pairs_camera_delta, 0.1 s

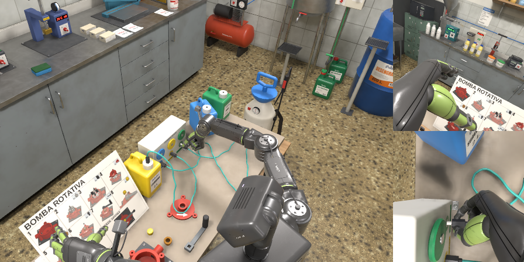R -59 70 1606, -80 48 36, 51 23 83, 1, tips 10 38 122, 17 62 125, 7 45 62, -10 43 56, -22 42 51. L -301 260 853, -28 -17 95, 96 4 29, 96, tips 15 12 123, 21 -106 124, 4 -106 125, -13 -107 122, -28 -104 102. Base. Camera 1180, 4 -75 -66

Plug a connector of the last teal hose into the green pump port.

R: position x=-7 y=-9 z=-4 rotation rx=+0.3 ry=-0.4 rz=+0.3 grip=-1 thumb thumb_x=+7 thumb_y=+20 thumb_z=-9 index index_x=+3 index_y=-25 index_z=-11 middle middle_x=+0 middle_y=+0 middle_z=+0 ring ring_x=+0 ring_y=+0 ring_z=+0 little little_x=+1 little_y=+0 little_z=+0 | L: position x=+0 y=+0 z=+0 | base forward=+0 left=+0 turn_left=+0.0
